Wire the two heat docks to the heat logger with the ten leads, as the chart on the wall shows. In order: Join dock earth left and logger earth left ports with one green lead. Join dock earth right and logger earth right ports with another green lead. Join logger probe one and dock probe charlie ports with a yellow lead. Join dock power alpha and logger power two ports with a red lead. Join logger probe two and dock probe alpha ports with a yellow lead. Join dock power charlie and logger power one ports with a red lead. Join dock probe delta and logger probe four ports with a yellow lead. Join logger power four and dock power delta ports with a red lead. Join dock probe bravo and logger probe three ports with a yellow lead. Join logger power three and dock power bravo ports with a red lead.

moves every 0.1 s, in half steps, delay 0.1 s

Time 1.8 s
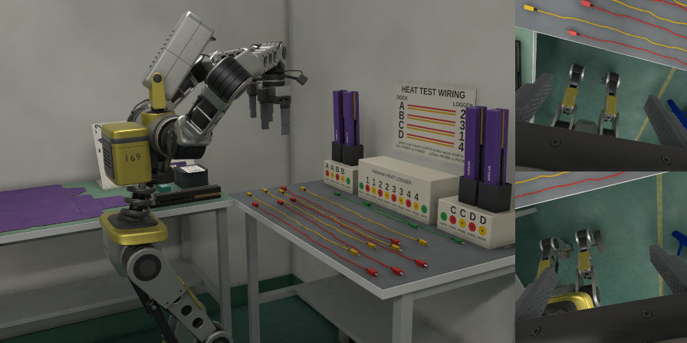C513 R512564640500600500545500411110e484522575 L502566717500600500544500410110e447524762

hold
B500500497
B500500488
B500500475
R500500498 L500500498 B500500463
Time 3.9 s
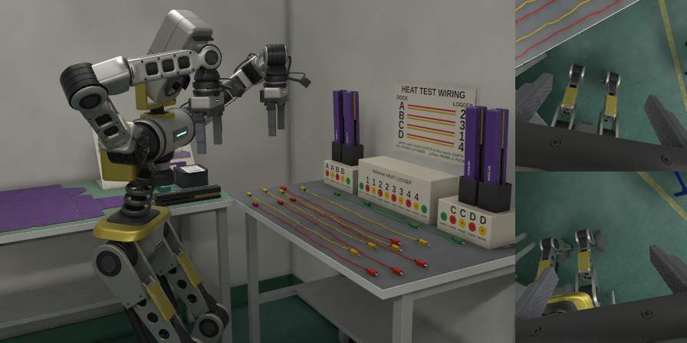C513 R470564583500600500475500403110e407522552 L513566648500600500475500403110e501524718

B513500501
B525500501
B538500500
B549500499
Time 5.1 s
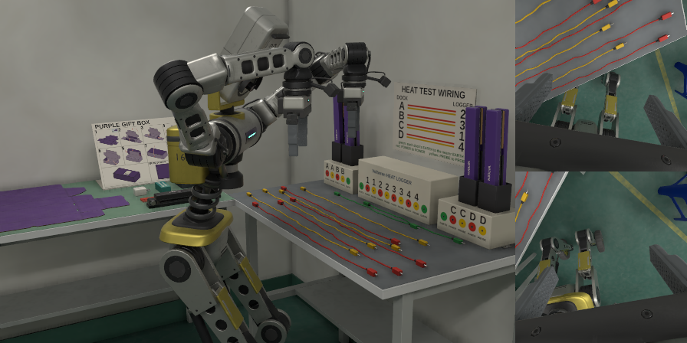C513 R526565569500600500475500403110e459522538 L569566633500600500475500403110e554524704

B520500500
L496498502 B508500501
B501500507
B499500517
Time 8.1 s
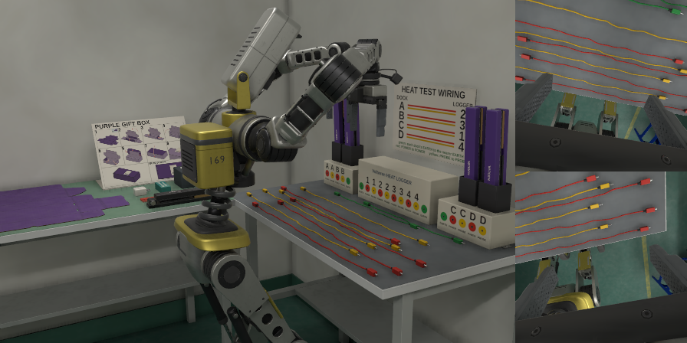C513 R574564623500600500543500410110e545522558 L567567700501600500542499409110e512524746

L530514497500508482500
L537516495498510480500
L545516492498512476500
L551516491499516472500
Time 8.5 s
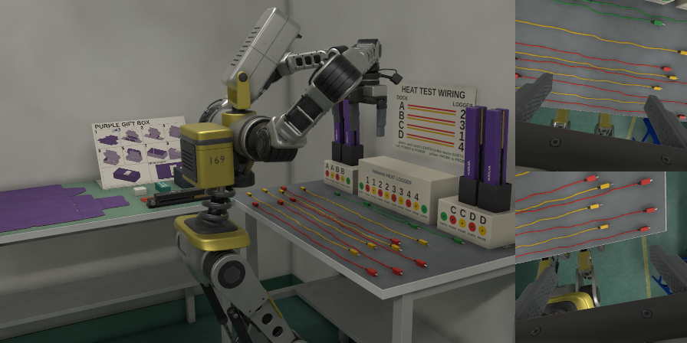C513 R574564623500600500543500410110e545522558 L573570699514599498536493407110e512526747

L555514487499520468500
L560508485499522464500
L564502486502526458500e499510512
L568492484504530452500e497508512
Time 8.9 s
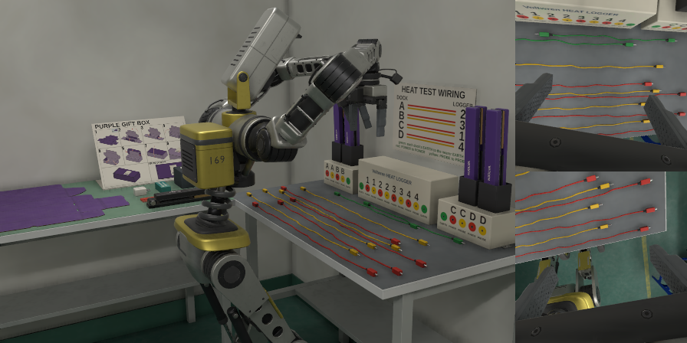C513 R574564623500600500543500410110e545522558 L585573696536593494520486403110e514530749

L568480484509534447500e495510514
L566466486515538443500
L560454485523540442500
L550444483528542440500e491504513
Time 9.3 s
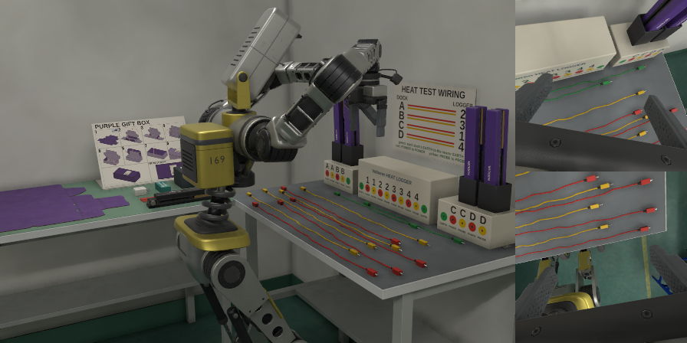C513 R574564623500600500543500410110e545522558 L600569693567573486490491401110e513532752

L538438475532546439500e489502513
L523436466538550437500e489502513
L506440456542552436500e489502513
L491446447544554436500e489502513
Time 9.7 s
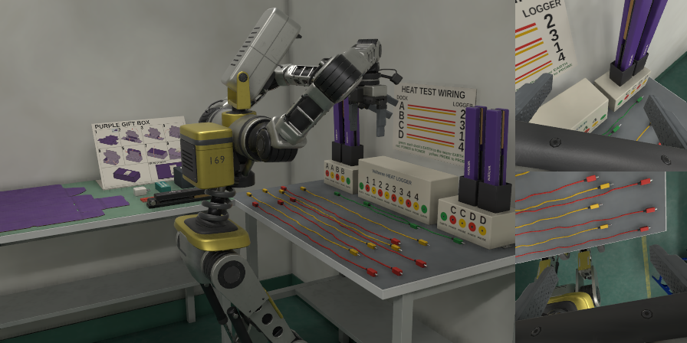C513 R574564623500600500543500410110e545522558 L608556687587542473460527413110e511532754

L472458437548558438500e489504513
L454472433552560441500e489506513
L436488432554562441500e489506515
L422508434556564441500e489506513
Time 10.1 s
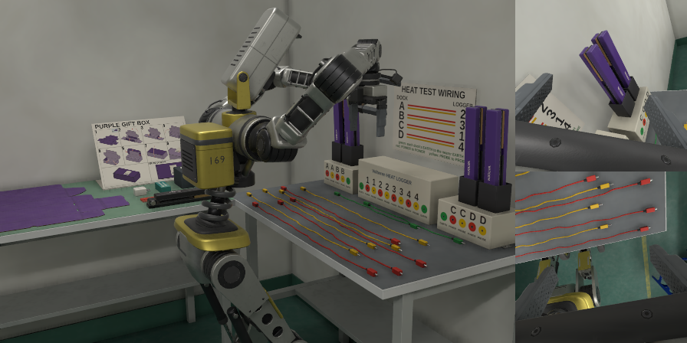C513 R574564623500600500543500410110e545522558 L603547674582516445453574452110e508533757

L409530441559564443500
L402552451561566447500
L397568464561566449500
L395586482563566452500
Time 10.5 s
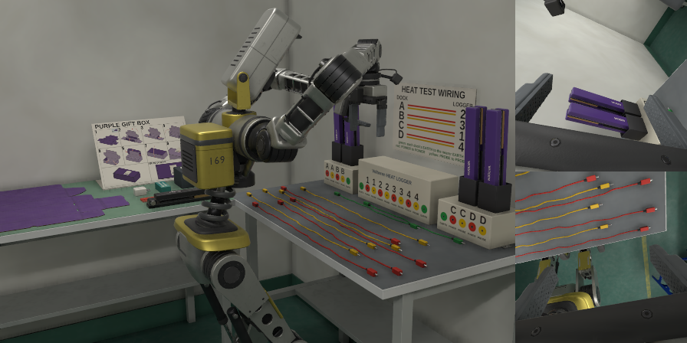C513 R574564623500600500543500410110e545522558 L584552661554517418482598509110e506534760

L397598503564568456500e489502511
L401606523564566460500e489506513
L412610542564564464500e489506511
L420608561563562468500e489504509
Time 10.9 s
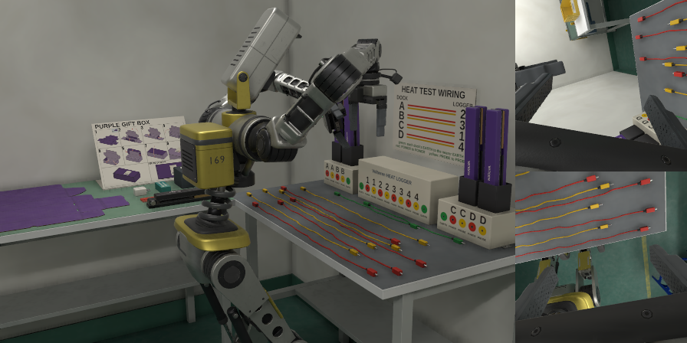C513 R574564623500600500543500410110e545522558 L561573661521546414530581550110e503535762

L433602576563560474500e491504509
L444594589561558475500e491502507
L455586598560554479500e491502507
L466572603558550483500e491502505
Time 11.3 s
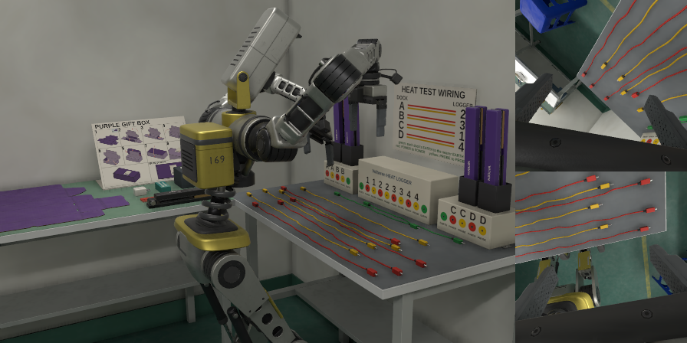C513 R574564623500600500543500410110e545522558 L546596677500579439571543556110e500536765

L476558604556546485500e491502505
L482546605553542487500e491502505
L491534602551538489500e493502505
L495522596549532492500e496502504
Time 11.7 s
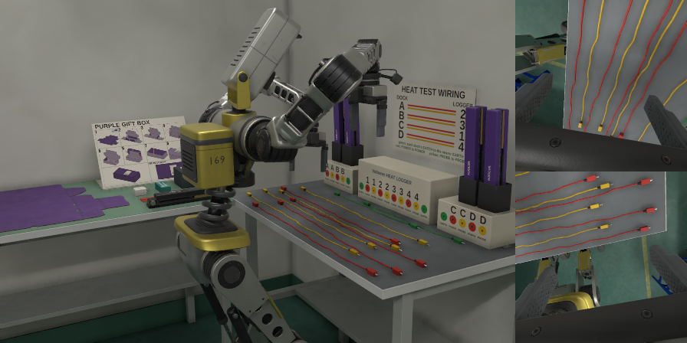C513 R574564623500600500543500410110e545522558 L540609700496597477592513538110e498537766

L500512588545528494500e496500502
L503506579541524494500e496500502
L504500569537522495500e496502504
L504496561532518497500e496502504
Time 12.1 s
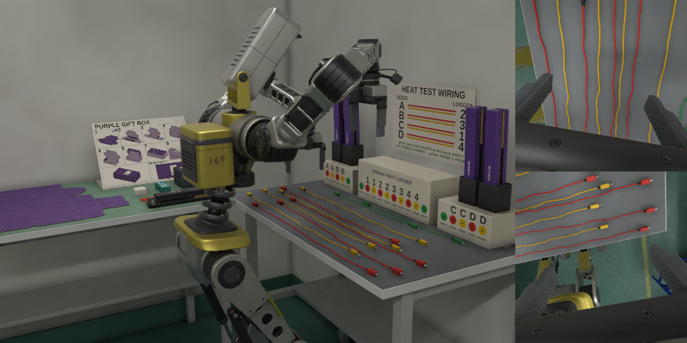C513 R574564623500600500543500410110e545522558 L539612720500599512598498518110e496537768

L503494551526514496500e496500502
L504492543522510498500e498500502
L503492532518508500500e500500502
L502494522514506499500
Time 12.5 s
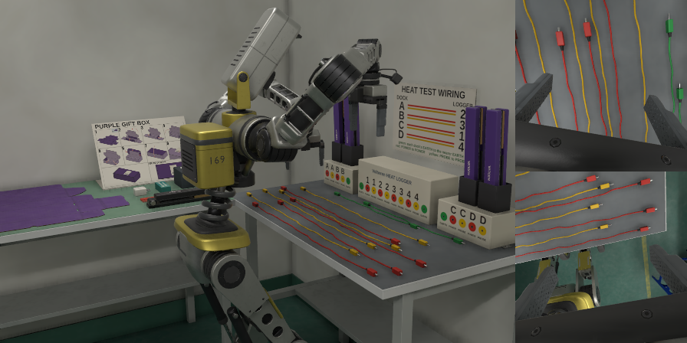C513 R574564623500600500543500410110e545522558 L540611731505595532600493505110e495537768

L501496514508504499500
hold
hold
hold
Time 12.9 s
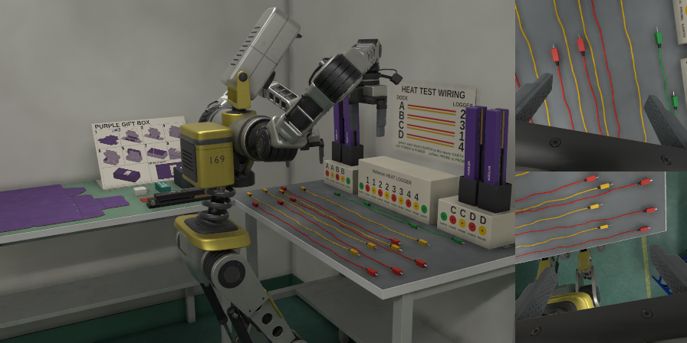C513 R574564623500600500543500410110e545522558 L540610735506592538600492502110e495537769

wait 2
R500498498500504500500
R498498498502506500500
R498496496504510498500
R499496494504514498500
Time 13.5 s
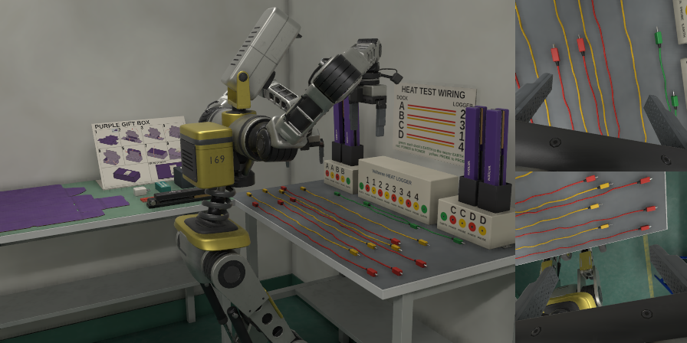C513 R573564622500600501540501408110e545522557 L540610735506592538600492502110e495537768

R499494494504516498500e485502491
R497494494506518499500
R497492492508522499500
R497492490508524501500e481506484
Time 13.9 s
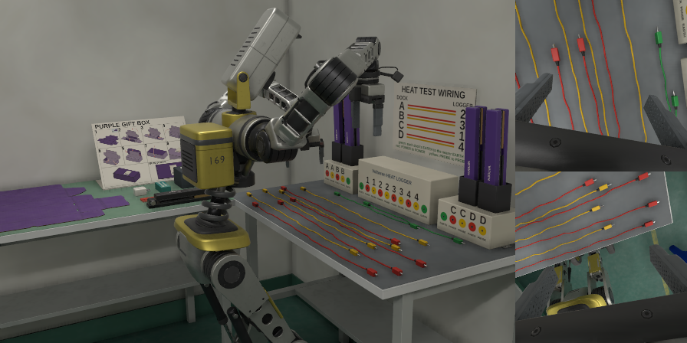C513 R573563621502600505528504404110e542523555 L540610735506592538600492502110e495537768

R495492489508526501500e477504484
R493490491510530499500e478508482
R493490491514532499500e478514480
R493490491514534501500e478518478
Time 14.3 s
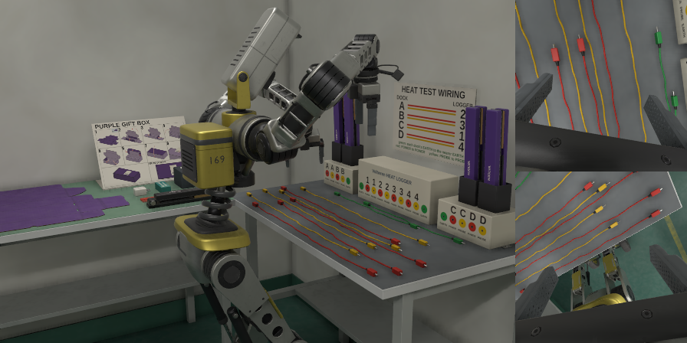C513 R572561619504599512507512401110e538525551 L540610735506592538600492502110e495537768

R493490489516536503500e480518480
R493488491518536506500e478520478
R491488493518538506500e478524478
R489490493519540508500e480528478
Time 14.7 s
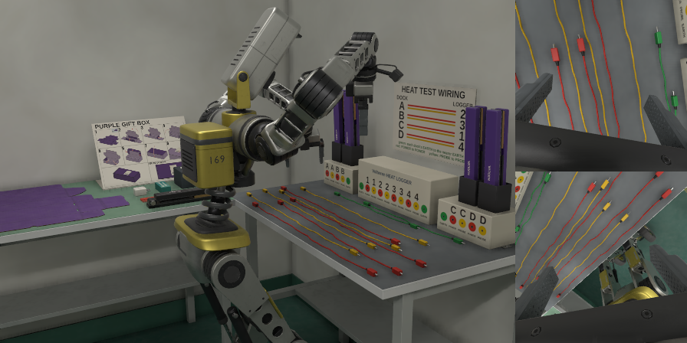C513 R570558617506597524479524405110e533529546 L540610735506592538600492502110e495537768

R488490495521540510500e480530478
R488490495523540510500e482532480
R488490499523540512500e484536478
R486488501525540516500
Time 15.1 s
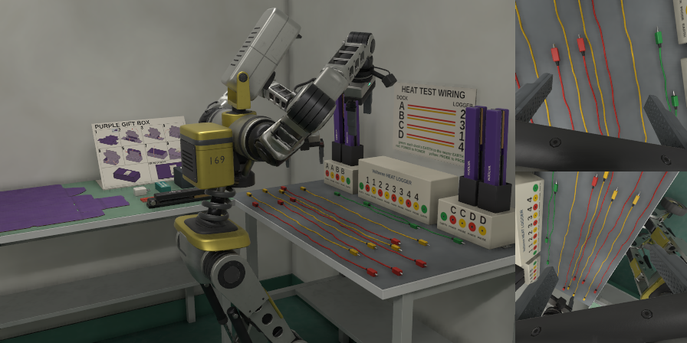C513 R568556616509592537450536421110e528536541 L540610735506592538600492502110e495537768

R484488503524538518500
R484488504524538520500e494540483
R483488506526536523500e497542486
R483486508526534524500e501542488
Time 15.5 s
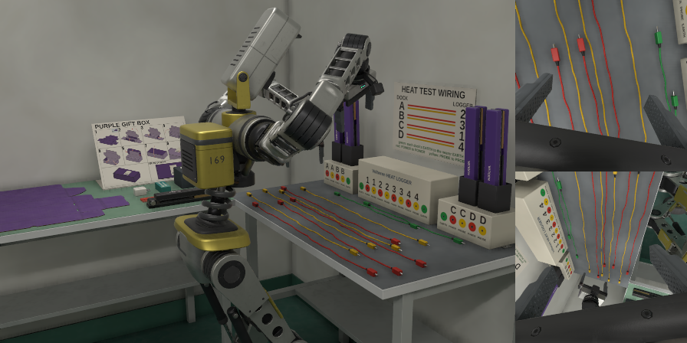C513 R564553616509585552425540448110e526544537 L540610735506592538600492502110e495537768

R481486510526532526500e505542490
R479486514525532528500e509542493
R478484516523530530500e514538495
R476484516523526532500e516538497
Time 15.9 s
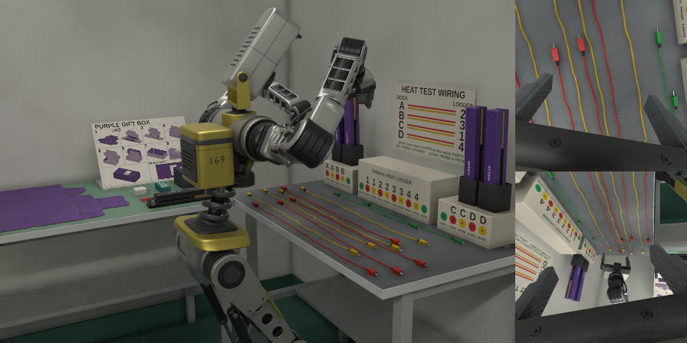C513 R560550619507575566408530476110e527554535 L540610735506592538600492502110e495537768

R474484518521524534500e518534500
R472482520519522536500e522528502
R470482519517520538500e528526505
R468482519515518538500e524522504
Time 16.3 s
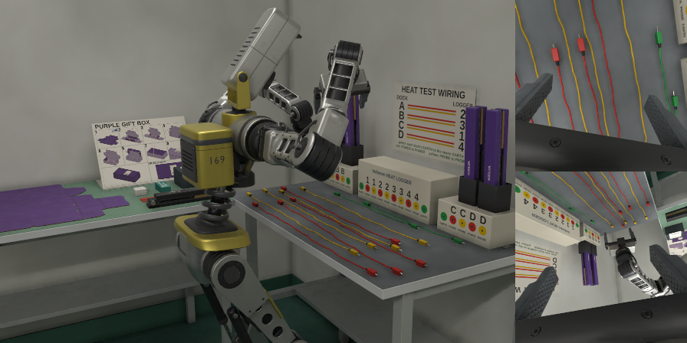C513 R554546623501565576400507496110e531561535 L540610735506592538600492502110e495537768

R466482521513516537500e526518504
R466482521509514537500e530512507
R464484519506514539500e529506509
R462486519504514539500e527502509
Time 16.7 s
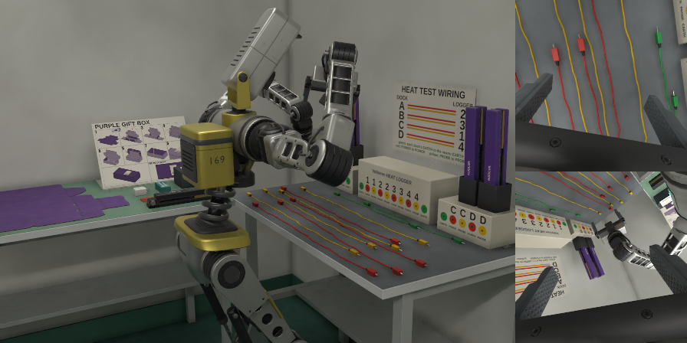C513 R547543627493558581403478507110e537565537 L540610735506592538600492502110e495537768

R460486518501512536500e527498509
R460488516499512536500e525492508
R462492517495514536500
R488498521488516523500
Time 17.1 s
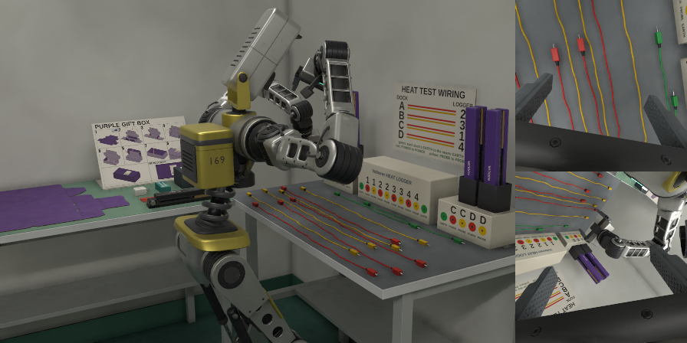C513 R538540631486555582414453517110e542565539 L540610735506592538600492502110e495538768

R546510528481516492500e546458528 Le500500502
R595518533473512465500e547446534
R619522533468510453500e546440540
R618520531466510453500
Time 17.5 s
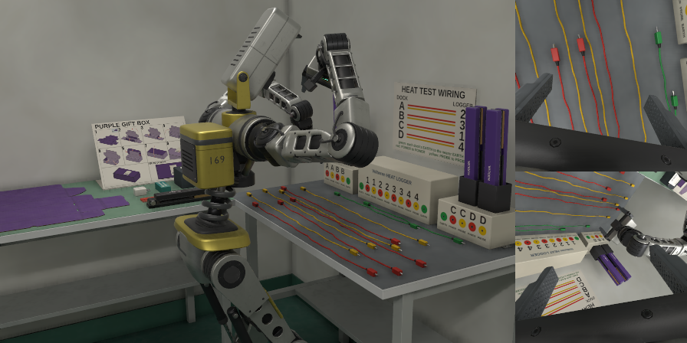C513 R550542637500568573412465533110e552557545 L540610735507592538600492502110e495538769

R610514526466510453500
R606510524466510455500
R602514526464504456500e533456551
R585542534456490460500e533460555
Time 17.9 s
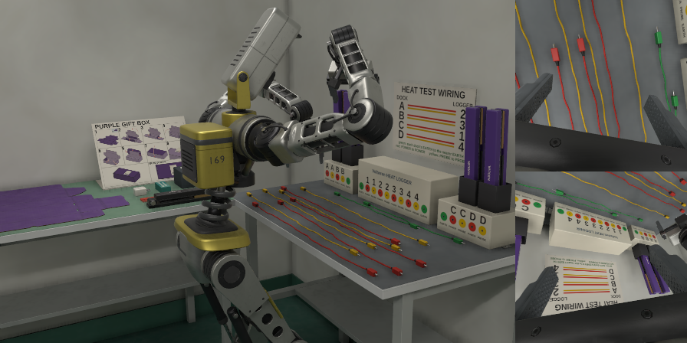C513 R573545643529579553410505542110e562546555 L540610735506592538600492502110e495538769

R559580540446472471500e533470557
R533608537443460483500e531480553
R515614530447456489500e528488549
R506610519448456493500e526492547
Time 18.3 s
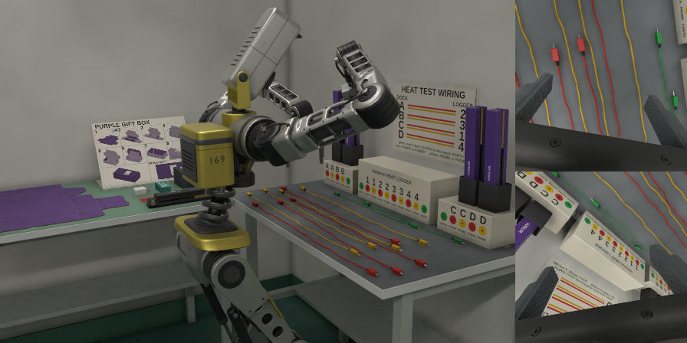C513 R584563651537589528407534513110e568539567 L540610735506592538600492502110e495538769

R501602510452456496500e522494544
R498594504456458498500e520494542
R496586498460460498500e518496540
R495578493464462501500e515498536
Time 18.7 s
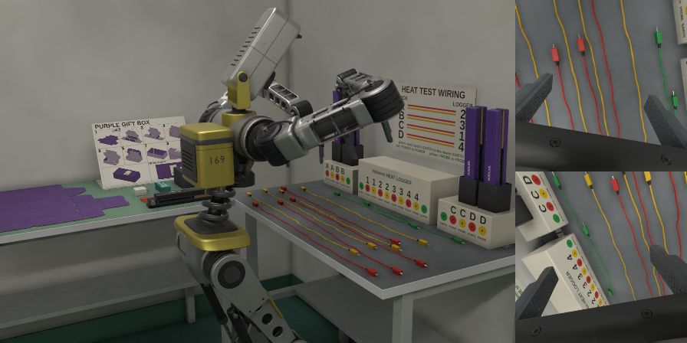C513 R584587653534594504412534466110e575537579 L540610735506592538600492502110e495537769

R495570491468466501500e513500533
R493562489470468501500e511500531
R493554487474472504500e509500529
R493546487476476504500e510502525
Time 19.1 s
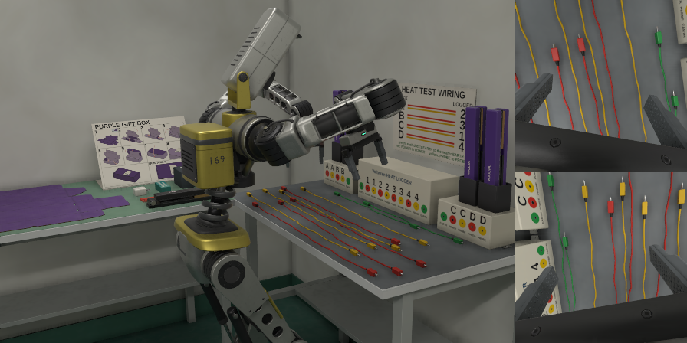C513 R583600651534594492422523441110e577537585 L540610735506592538600492502110e495538769

R493540487480478502500e508502521
R495532487484480503500e504500516
R497524490488486503500e503500512
R497518492490490501500e503500510
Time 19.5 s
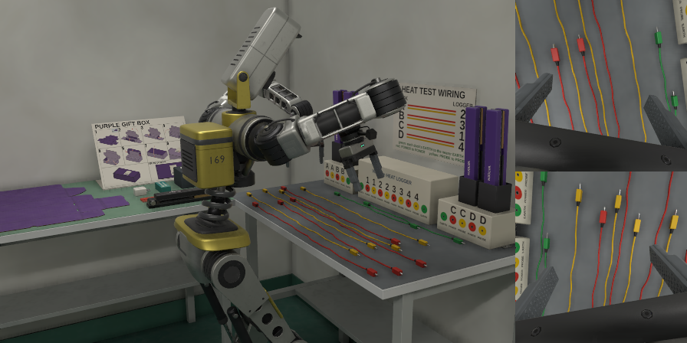C513 R582608648534593483432512427110e578537589 L540610735506592538600492502110e495537769

R496512496494492501500
R498506498496496502500
hold
hold
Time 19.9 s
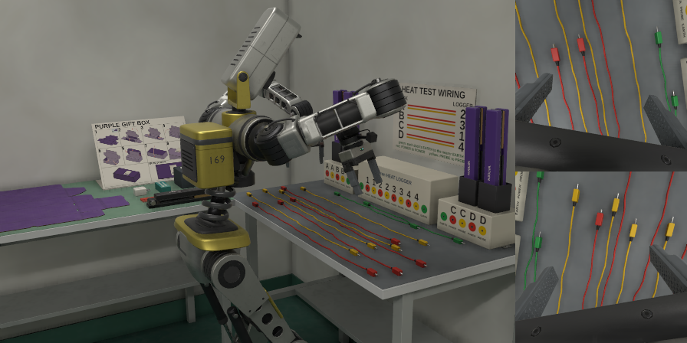C513 R582610647534592481436507424110e579538591 L540610735506592538600492502110e495537769

R521514514500506498460 L518514518504494500460
R544528528498512496460 L541530536506488499460
R561540540497518494460 L557540552506482499460
R568542544497520494460 L563544558506480499460
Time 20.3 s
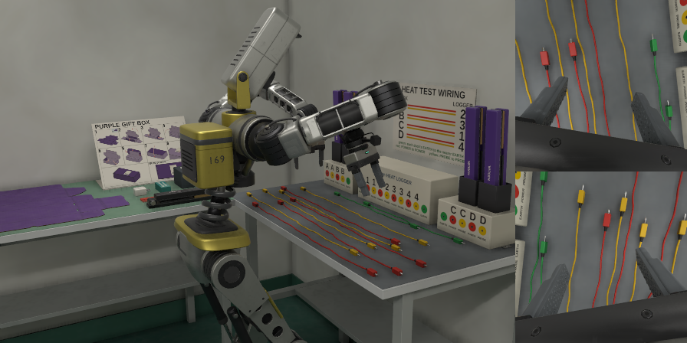C513 R588614651534591477431508428071e580539595 L546615740504591541599492508070e498539768

R572544547497520494460 L565544560506480499460
R574546549497520494481e509530573 L567546560508480499484
R572546549497522494500 L565546562508478501500
R570546547497520494500 L565546560508478501500
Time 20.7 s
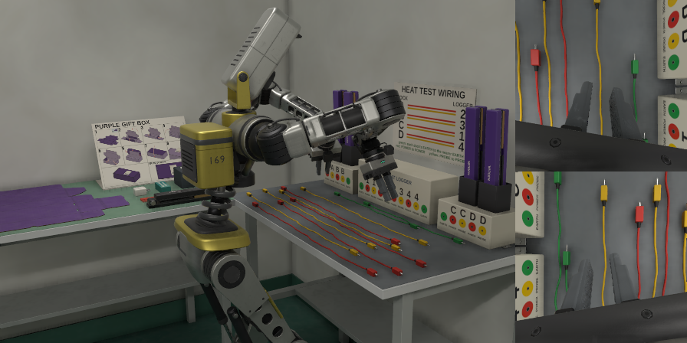C513 R604624662534589469421509439022e584546611 L560625753497589546597491523022e506547766

R566546542497518494500 L561546554506482499500
R559544538497516494500 L554544547506484499500
R545538530498514496500 L541538538506486501500
R532530523500510498500 L530532527504492500500
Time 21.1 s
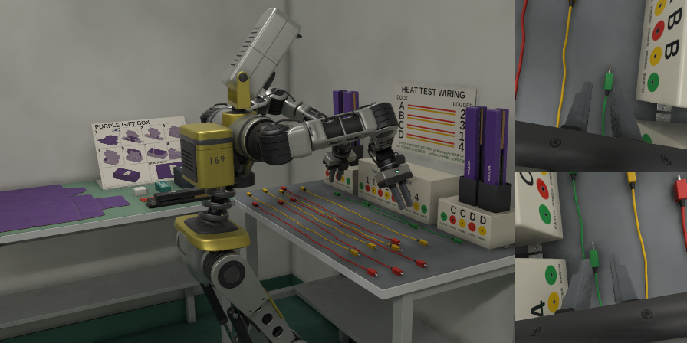C513 R617634671532586461414510451022e583556626 L572634765490586549593490536022e515556761

R517518512500504498500 L517518514502496498500
hold
hold
hold
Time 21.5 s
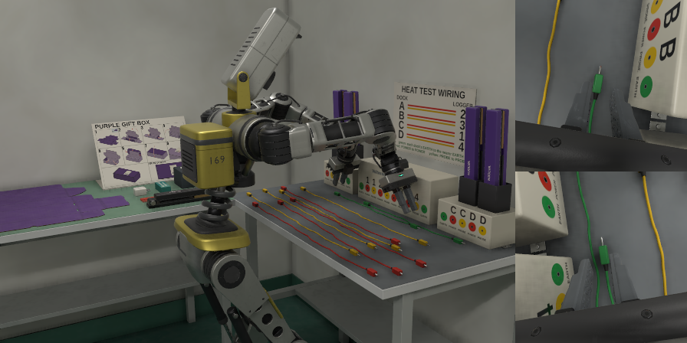C513 R620637673532586460412511453022e582561632 L575638767488586550592490539022e519560758

R505508494 L499510506
R509518491 L497522512
R509526489 L497530514
R507528489 L497532512498502500500
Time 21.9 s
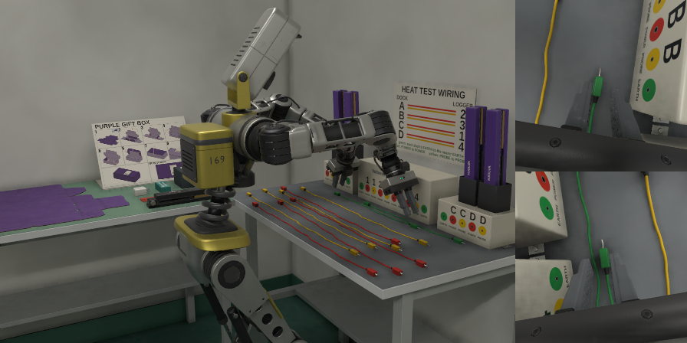C513 R621640671532586461412511453022e583562631 L575641769489586550592489539022e519561758

R505530490 L497530510
R504526496 L497528506e504510496
R502520500 L500522502
R500516500 L500514500
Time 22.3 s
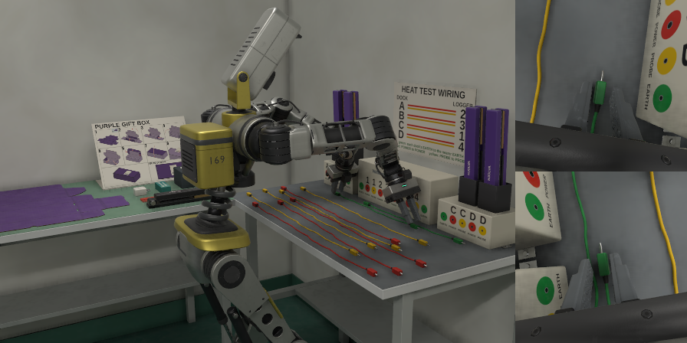C513 R622646670532586460412511453022e583566631 L575647770489586550592490538022e519565758

L500508500
R500502500
L500500500
R500500500500500500478 L500500500500500500478
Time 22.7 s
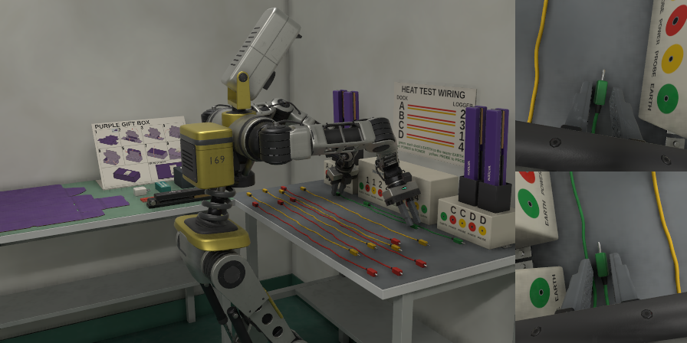C513 R622647670532586460412511453022e583567631 L575648770489586550592490538022e519566758

hold
hold
hold
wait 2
R496492504500496500500 L498498500500510498500
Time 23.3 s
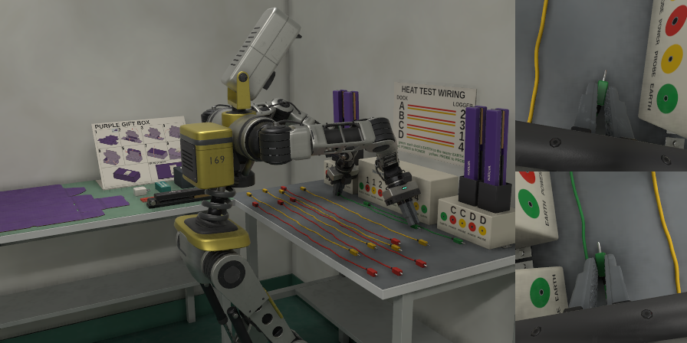C513 R622647670532586460412511453011e583567631 L575648770489586550592490538011e520566758

R493482511500494500500 L498494500502522496500e480490520
R490472519500490498500 L500490502503530494500e469492529
R483470529502484498500 L502488502501534494500e469492529
R481468536502480498500 L502488500501536494500
